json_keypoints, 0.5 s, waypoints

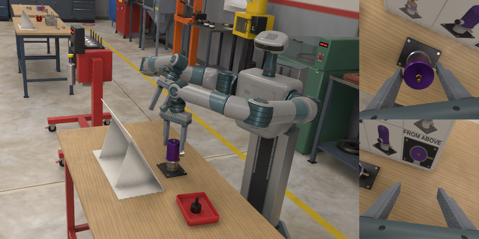R 512 -308 194, 43 -7 -90, -16 -99 0, 80. L 601 -89 124, 0 0 -100, 20 -98 0, 72. Base. Camera 1651 908 850, -68 -63 -38, -70 71 8
{"right": {"points": [460.0, -300.2, 302.1, 519.8, -259.1, 194.3, 503.8, -357.6, 194.1]}, "left": {"points": [600.4, -88.5, 243.9, 610.0, -133.9, 124.0, 591.5, -43.6, 123.7]}, "base": [0.0, 0.0, 0.000]}

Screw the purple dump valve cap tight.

{"right": {"points": [460.1, -300.3, 302.1, 519.9, -259.2, 194.2, 504.0, -357.7, 194.1]}, "left": {"points": [600.9, -88.4, 244.5, 643.3, -106.3, 124.5, 558.2, -70.7, 124.5]}}
